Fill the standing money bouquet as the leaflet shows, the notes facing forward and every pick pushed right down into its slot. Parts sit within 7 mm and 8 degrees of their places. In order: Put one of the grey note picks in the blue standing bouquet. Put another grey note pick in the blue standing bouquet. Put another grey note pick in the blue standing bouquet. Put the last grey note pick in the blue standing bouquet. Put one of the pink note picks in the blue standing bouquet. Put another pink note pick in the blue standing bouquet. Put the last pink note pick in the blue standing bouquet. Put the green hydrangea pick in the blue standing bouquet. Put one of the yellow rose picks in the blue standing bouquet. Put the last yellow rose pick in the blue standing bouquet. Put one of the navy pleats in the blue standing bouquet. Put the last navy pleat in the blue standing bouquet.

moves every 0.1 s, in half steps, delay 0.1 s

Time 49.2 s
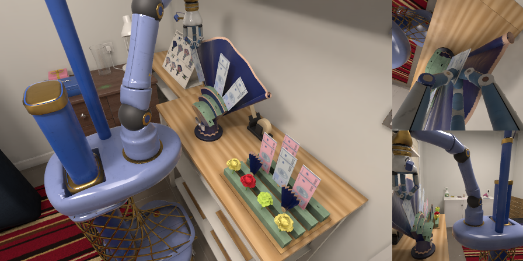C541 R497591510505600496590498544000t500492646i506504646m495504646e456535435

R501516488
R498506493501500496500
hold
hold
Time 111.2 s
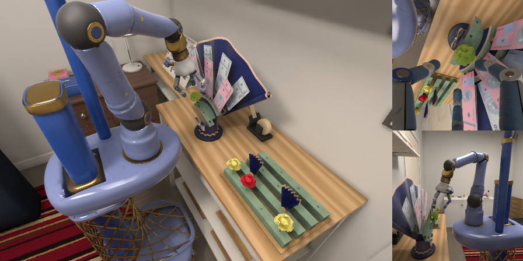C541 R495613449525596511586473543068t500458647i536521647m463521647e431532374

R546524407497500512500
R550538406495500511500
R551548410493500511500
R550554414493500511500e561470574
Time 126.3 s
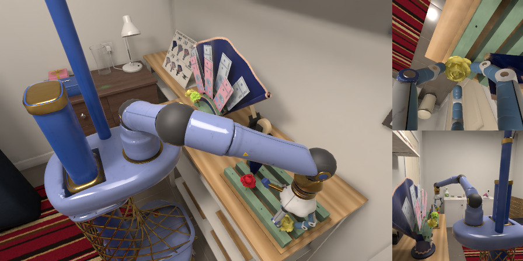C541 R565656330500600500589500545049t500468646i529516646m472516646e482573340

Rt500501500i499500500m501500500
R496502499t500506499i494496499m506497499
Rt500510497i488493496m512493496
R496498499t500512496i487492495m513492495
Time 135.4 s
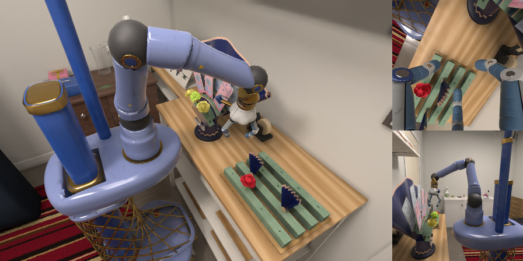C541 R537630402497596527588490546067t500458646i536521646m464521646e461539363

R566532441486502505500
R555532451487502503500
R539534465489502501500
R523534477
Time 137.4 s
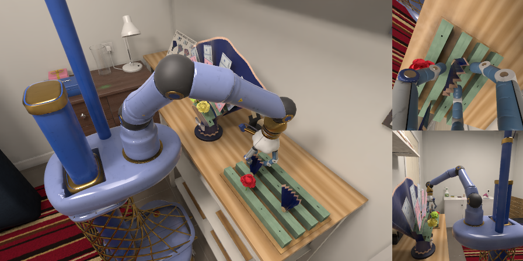C541 R553650386492599515589500545047t500469646i528516646m473516646e482553357

Rt500504500i496498500m504498500
Rt500504500i496498500m504498500
Rt500504500i496498500m504498500
Rt500504500i496498500m504498500
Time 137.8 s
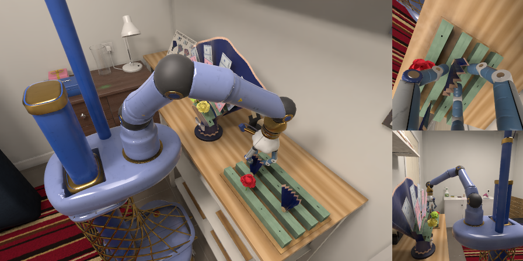C541 R553650386492599515589500545036t500475646i523514646m478513646e481553357

Rt500504500i496498500m504498500
Rt500504500i496497500m504498500
Rt500504500i496497500m504498500
Rt500504500i496497500m504498500
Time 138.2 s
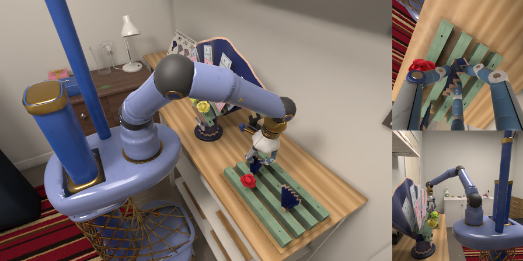C541 R553650386492599515589500545027t500479646i519512646m481511646e481553357

Rt500504500i496498500m504497500
Rt500504500i496498500m504497500
Rt500504500i496498500m504497500
Rt500499500i496497500m502499500
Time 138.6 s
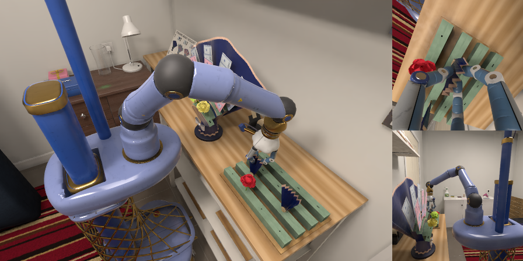C541 R553650386492599515589500545017t500484647i514509647m486508647e481553357

R497494497i496497500m499500500
R497482497i495496500
R496470499t500503499i498498499m503498499
R496464499t500509496i493495495m510494495
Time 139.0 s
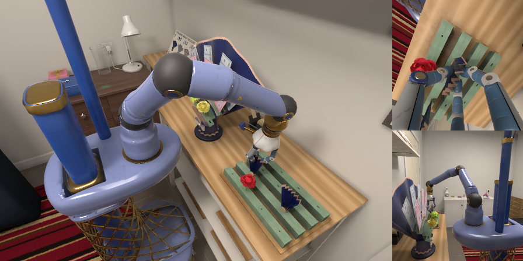C541 R553648386492599515589500545015t500482647i510507647m486508647e481552357

R497460497t500514494i488493491m516491491
R497460497t500514493i487491490m514491491
R497468497t500514494i490491493m508491495
R496484499i492490494m506491495
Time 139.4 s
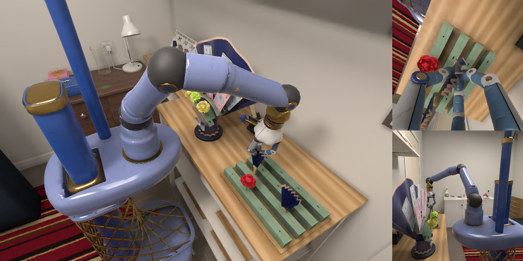C541 R553640386492599515589500545006t500484646i506506644m494506644e478550359

Rm506491496
Rt500512494i490491493m510492493
hold
hold
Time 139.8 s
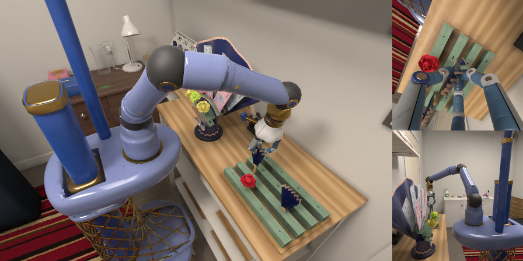C541 R553639386492599515589500545006t500484646i506506644m494506644e478549359

Re536532491
Re536540481
R489490501
R478474511499500498500
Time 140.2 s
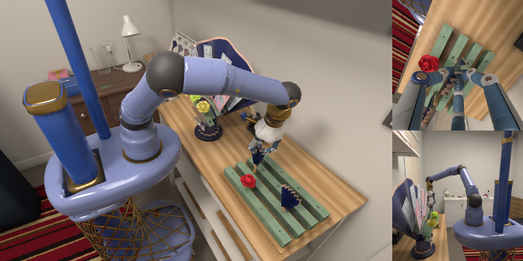C541 R553638386492598515589500545006t500484646i506506644m494506644e477551356

R459462528493500494500
R437462543489502493500
R419466555490502491500
R411468561488502491500e455452560
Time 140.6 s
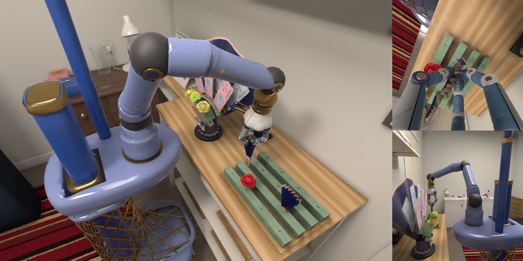C541 R544632393496599510590499544006t500484646i506506644m494506644e469543361

R404466563488502491500e449456565
R401466558490504491500e445464560
R400474562491502494500e452474553
R408478558491502494500e467488528
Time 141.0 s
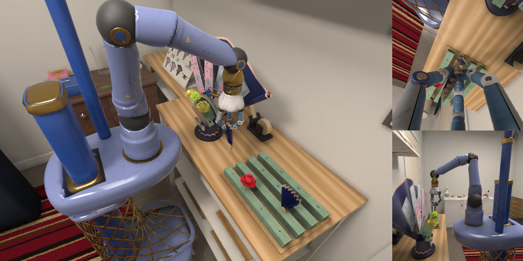C541 R526626408503600499590497544006t500484646i506506644m494506644e451531377

R414476551489504493500e479496509
R409476569489500493500
R408480572489502493500
R409480575488502492500
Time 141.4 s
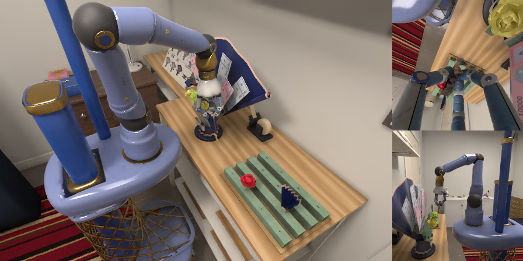C541 R509622420511599490591494541006t500484646i506506644m494506644e440532372

R413482576488502492500
R415486583488502492500e526476580
R420490588488504492500
R425494592488504492500
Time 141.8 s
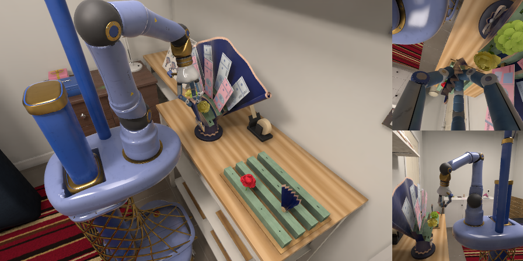C541 R495618433517597481591492541006t500484646i506506644m494506644e440531376

R430500597488504492500
R439506602488502492500
R445512603488502491500
R448518606488504491500
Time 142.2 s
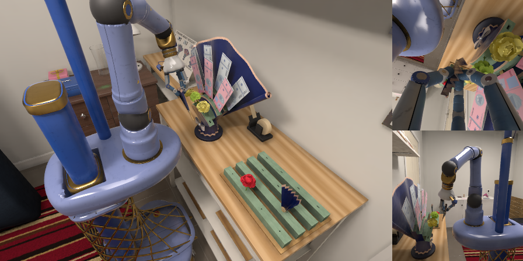C541 R480618455524592469591489539006t500484646i506506644m494506644e442527396

R455520606488504491500
R460518609486504490500
R466518609486504490500e480550656
R476518612487502488500e475564653
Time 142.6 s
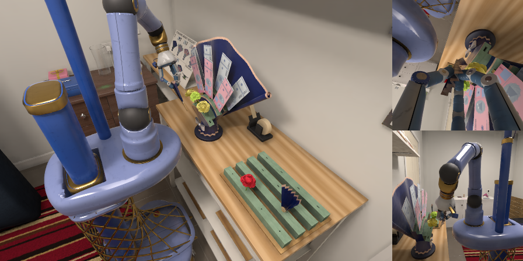C541 R472622477530586458592487537006t500484646i506506644m494506644e439530425

R487516608487502486500
R502516598487500486500
R513516580489500489500
R521520553492500490500
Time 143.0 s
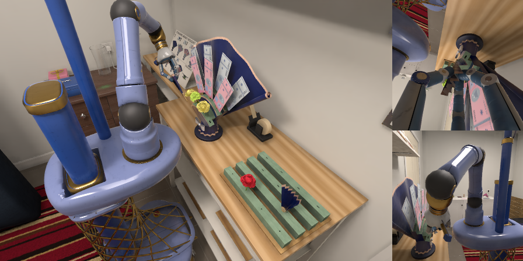C541 R471624497536579450591483538006t500484646i506506644m494506644e434542451

R519518528496498493500
R510510509
hold
hold
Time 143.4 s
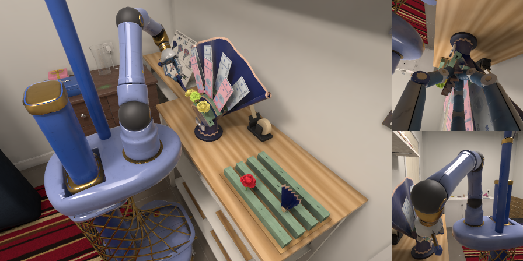C541 R475628504539574446590481539006t500484646i506506644m494506644e434550460

hold
hold
R496508501501502498500
R496512501501504498500
R499514498
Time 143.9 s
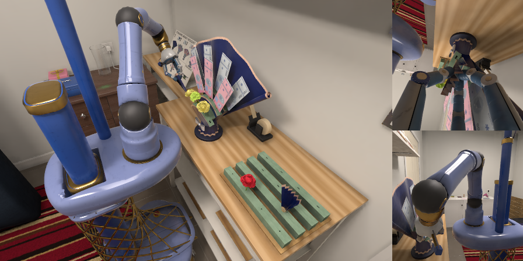C541 R475628504540574446590480539006t500484646i506506644m494506644e433550460

R502510492
R505510489
R506512487
R509516484
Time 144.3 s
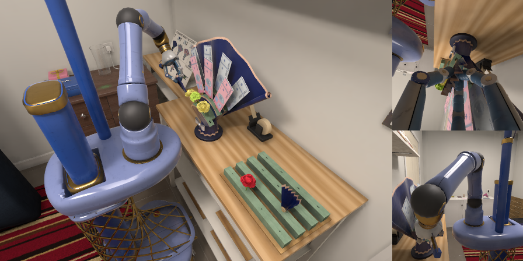C541 R476630504539574446590480538006t500484646i506506644m494506644e434551461

R512520480
R514522479502500501500
R515522477
R514520479
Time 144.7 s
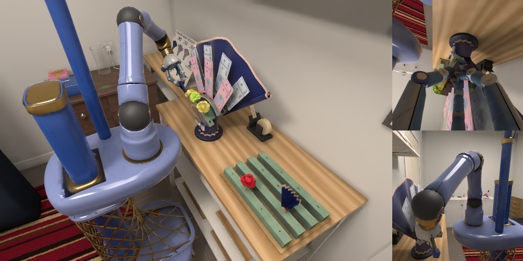C541 R479634500539574446590479537006t500484646i506506644m494506644e435550460

R512518480
R506512487
hold
hold
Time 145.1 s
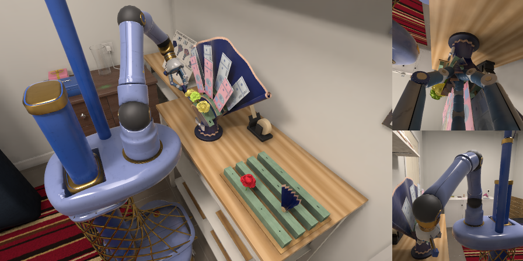C541 R482637497539575446590479537006t500484646i506506644m494506644e436549459

R496500499t500510495i492493494m506494495
Rt500503499i497498499m502498499
R496500501t500499500i501500500m499500500
R494500500t500499500i501501500m499501500
R494498500t500499500i502501500m499501500
Rt500498500i502501500m498501500
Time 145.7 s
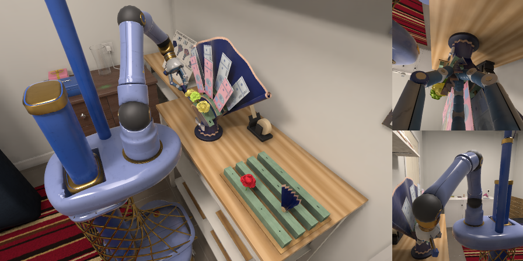C541 R482637497539575446590479537009t500482647i507507645m493507644e436549459

R496498501t500495499i508503500m493503500
R493498502t500489499i514506501m486506501
R488492507t500488500i516507502m484507502
R484486512t500492500i513506502m487506502
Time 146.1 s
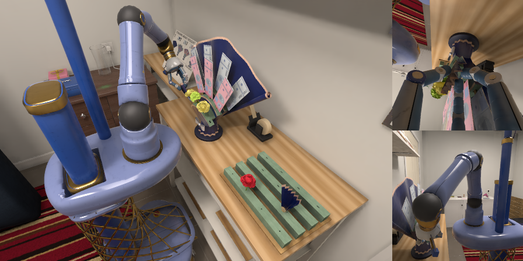C541 R481636498539575446590480537021t500477646i514510645m487510644e435549459

R478478519
R475472522m496502501
R476466512
R485460494503500503500
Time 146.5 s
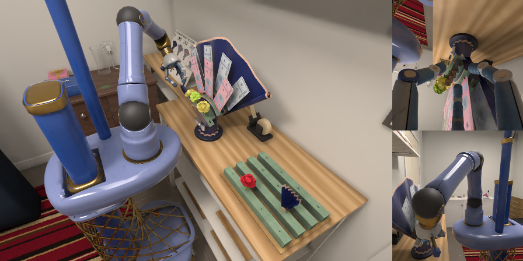C541 R477632502539575446590480537044t500469646i526515647m475515646e434550460

R503446468507498504500m499500500
R522434448511496505500
R536436429511496505500
R541446416511496507500
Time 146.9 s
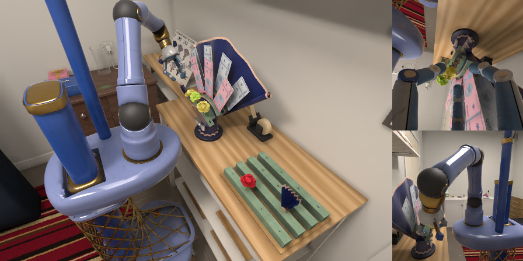C541 R477623499538578450590480538045t500469646i526516647m474516647e435541450

R544458406511496507500
R546468400511498507500
R544480398509498506500
R545488396509498506500
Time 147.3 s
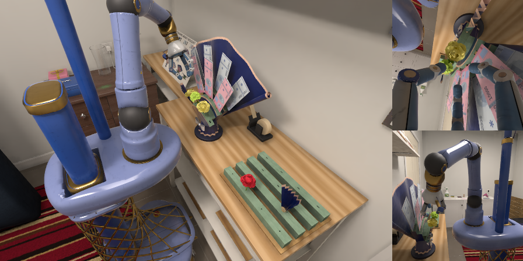C541 R487612481536584458590481539046t500469646i526516647m473516646e440530427

R547492397509498506500
R547496397508498508500
R547502397508498508500
R549506397509496506500
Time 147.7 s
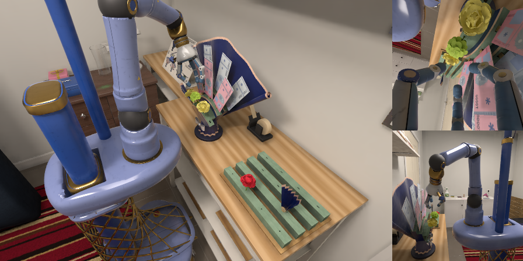C541 R498610458531589466590484540046t500469646i526516647m473516646e442527405

R547510397509496506500
R547516397506498508500e506502479
R544520398506498508500
R544524398506498508500
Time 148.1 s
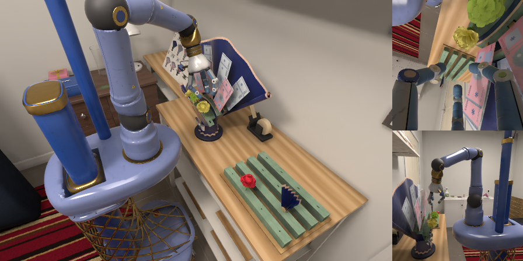C541 R509612437527592473590486541046t500469646i526516647m473516646e441528388

R544526398508498508500
R545526402508498508500
R547528403508498510500
R548528405508498510500
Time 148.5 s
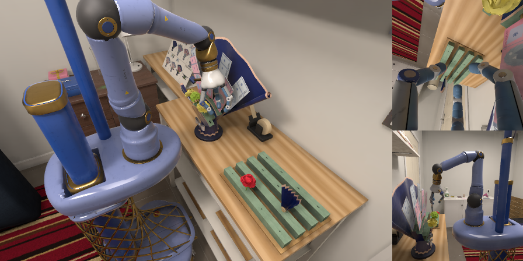C541 R520617416521595479590489542046t500469646i526516647m473516646e439529381

R549526410508498510500
R553520413508498508500
R565514414507498504500e599504701
R573516414506498500500e636530694
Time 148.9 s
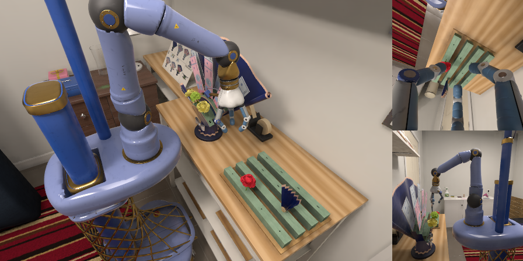C541 R530623400514598484590494543046t500469646i526516647m473516646e445527393

R574528412506498502500
R572530410507498504500
R568530409509500506500
R567528413509500506500
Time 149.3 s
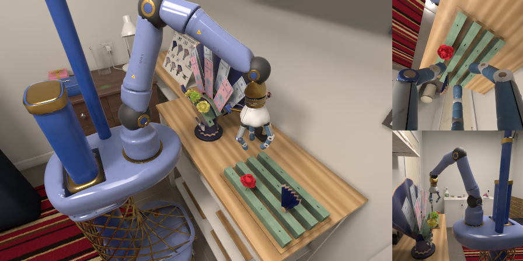C541 R546627382511599489590495543046t500469646i526516647m473516646e468533416

R569530413507498506500
R570532411507498506500
R564534416507498504500
R558534424507498504500e601598442
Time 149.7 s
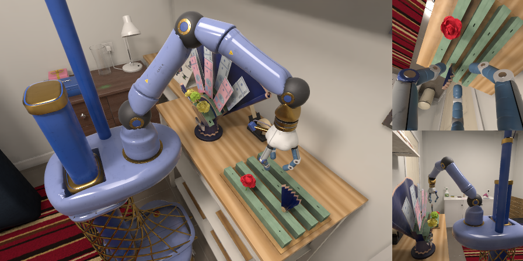C541 R562633361504600496590499544046t500469646i526516647m473516646e492546408

R543536441505498503500
R527538462504500501500
R512526480
R502512492501500498500
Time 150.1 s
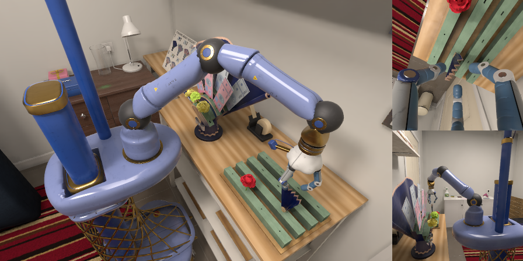C541 R572640349500600500590500545046t500469646i526516647m473516646e505559397

hold
hold
R501518496t500502500i498498500m502499500
R502536492t500504500i496497500m504498500
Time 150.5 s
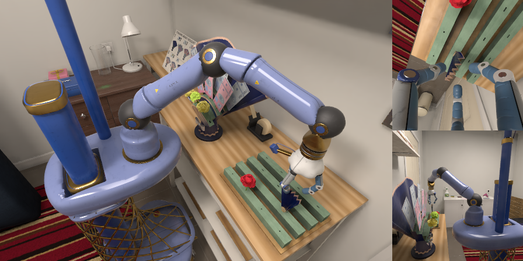C541 R573641348500600500590500545046t500469646i526516647m473516646e506560396

R502546492t500504500i496497500
R497542495t500504500i495498500m504497500
R495526497498498499500t500504500i495498500m504497500
R492512498t500504500i495498500m504497500
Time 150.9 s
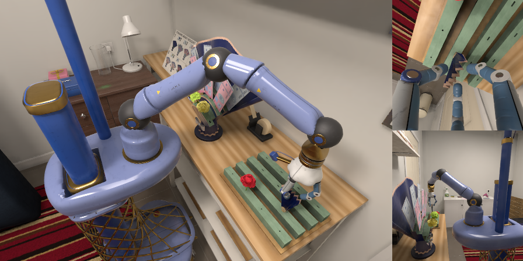C541 R574649347500600500590500545037t500473646i522513647m477514646e509563395

R492504498t500504500i496497500m504498500
Rt500504500i496497500m504498500
Rt500504500i496497500m504498500
Rt500504500i495497500m504498500
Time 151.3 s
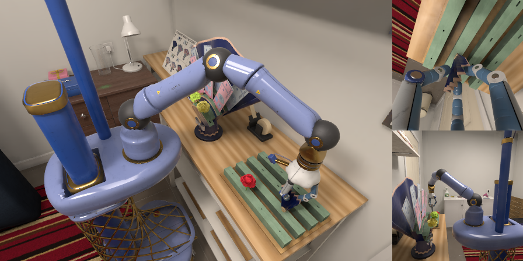C541 R573651347500600500589500545026t500478646i517510647m481511647e509563396

Rt500504500i495497500m504498500
Rt500504500i495497500m504498500
Rt500504500i495497500m504497500
R496500499t500499500i499499500m505497500
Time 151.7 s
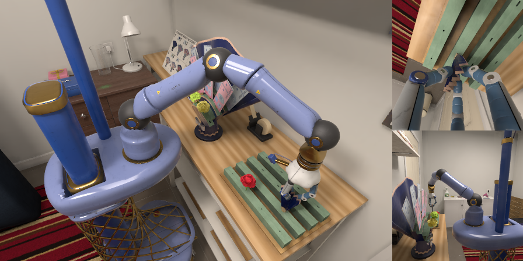C541 R573651347500600500589500545017t500482647i512507647m485509647e509563396

R496490499m505497500
R494478498m505496500
R494466498m505496499
R496460499i498499499m502499499
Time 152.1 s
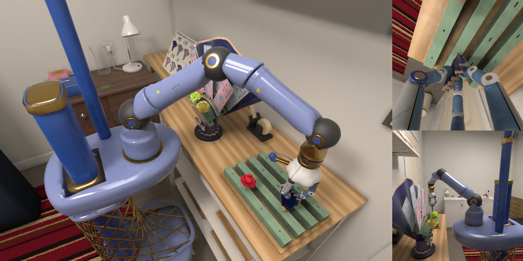C541 R573648347500600500589500545013t500481647i511507647m490506647e508562396

R496460499t500507498i492495496m506496496
R496464499t500512495i486492492m511493492
R497478497t500515493i484490490m514490490
Ri488491492
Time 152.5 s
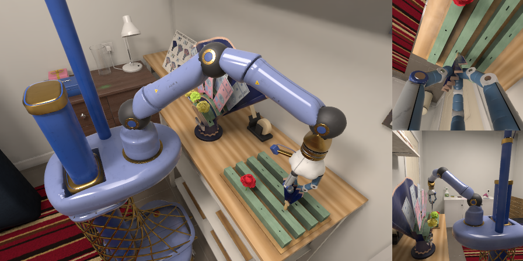C541 R573641347500600500589500545008t500482647i508505646m493505646e506559395

R496502499
hold
R494498500m512490492
R490484506504500501500
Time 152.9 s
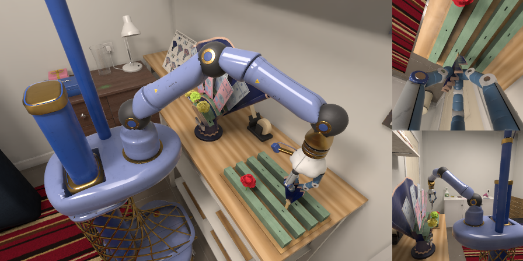C541 R573639347500600500589500545006t500483646i506505645m494505645e506559395

R481470518508500502500
R467470537515498504500e501500513
R454478556524496504500i490490492m511489491e495494517
R443484572529494506500
